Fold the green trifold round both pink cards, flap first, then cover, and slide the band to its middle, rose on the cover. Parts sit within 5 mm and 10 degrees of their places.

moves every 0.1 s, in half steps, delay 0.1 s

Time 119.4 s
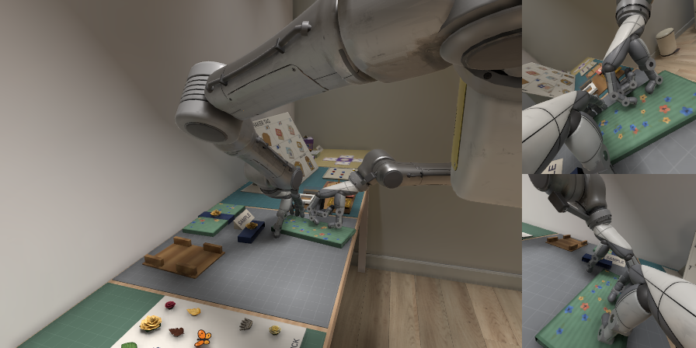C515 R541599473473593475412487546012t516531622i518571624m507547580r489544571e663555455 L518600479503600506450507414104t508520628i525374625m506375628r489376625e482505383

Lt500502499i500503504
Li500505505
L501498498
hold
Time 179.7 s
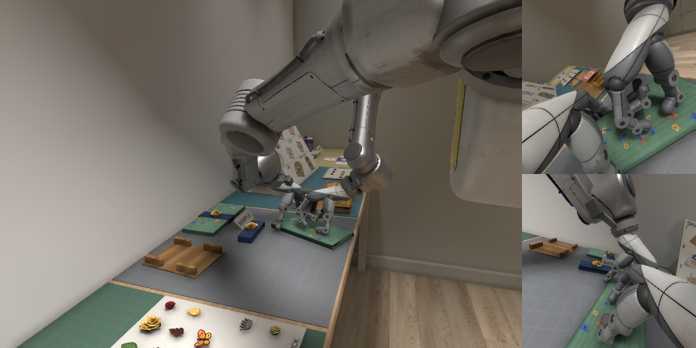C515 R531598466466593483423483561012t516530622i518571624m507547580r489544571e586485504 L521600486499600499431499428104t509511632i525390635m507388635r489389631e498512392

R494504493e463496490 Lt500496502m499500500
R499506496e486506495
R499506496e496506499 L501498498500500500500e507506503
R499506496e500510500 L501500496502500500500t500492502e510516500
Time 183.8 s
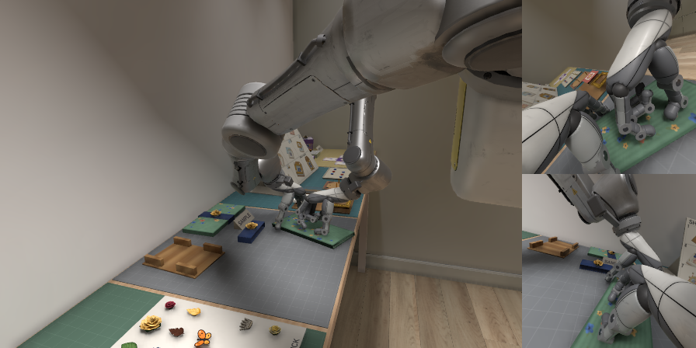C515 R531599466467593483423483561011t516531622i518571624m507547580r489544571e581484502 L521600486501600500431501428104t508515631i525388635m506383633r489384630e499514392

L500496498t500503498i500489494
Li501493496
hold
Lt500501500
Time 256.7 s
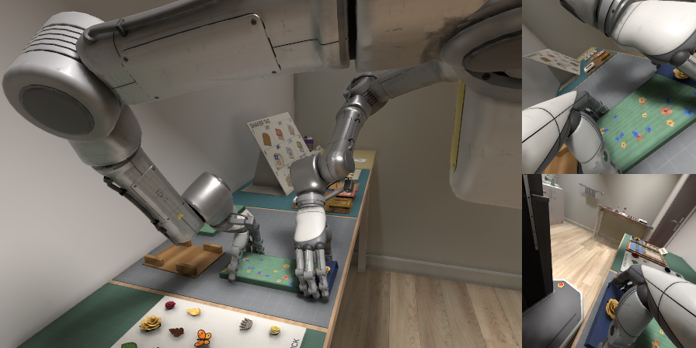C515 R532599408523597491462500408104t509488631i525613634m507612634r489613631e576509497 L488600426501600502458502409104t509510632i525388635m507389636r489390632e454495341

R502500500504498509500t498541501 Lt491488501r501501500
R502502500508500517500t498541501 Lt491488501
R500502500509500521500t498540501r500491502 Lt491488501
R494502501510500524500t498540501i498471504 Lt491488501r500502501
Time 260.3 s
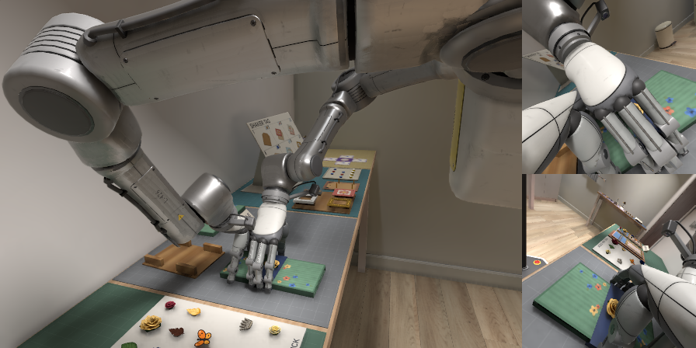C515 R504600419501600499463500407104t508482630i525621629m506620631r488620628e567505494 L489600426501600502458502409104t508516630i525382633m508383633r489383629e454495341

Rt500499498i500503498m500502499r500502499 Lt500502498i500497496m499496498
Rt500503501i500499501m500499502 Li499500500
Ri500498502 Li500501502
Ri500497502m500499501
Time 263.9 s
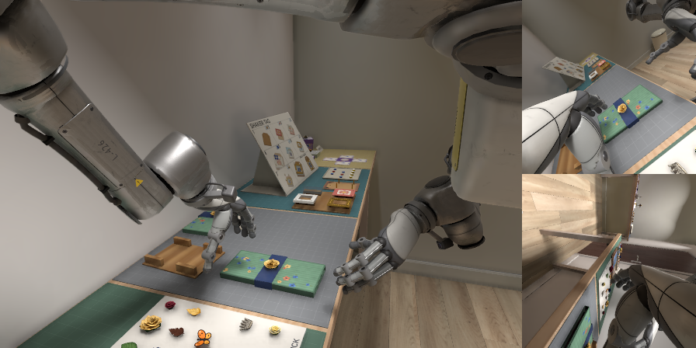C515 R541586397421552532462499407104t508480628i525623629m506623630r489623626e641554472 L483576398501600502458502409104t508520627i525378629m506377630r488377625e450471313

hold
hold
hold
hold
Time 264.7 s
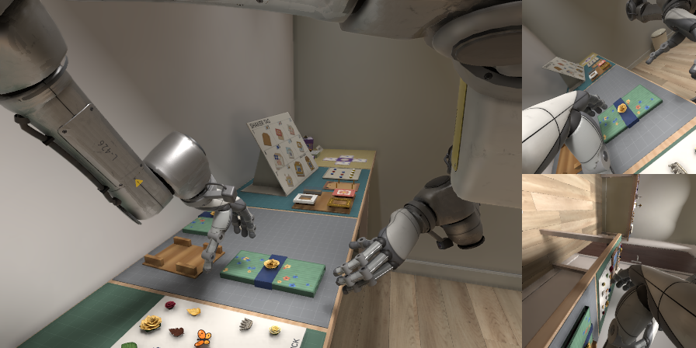C515 R541586397421552532462499407104t508480628i525623629m506623630r489623626e641554472 L483577398501600502458502409104t508520627i525378629m506377630r488377625e450471313

done
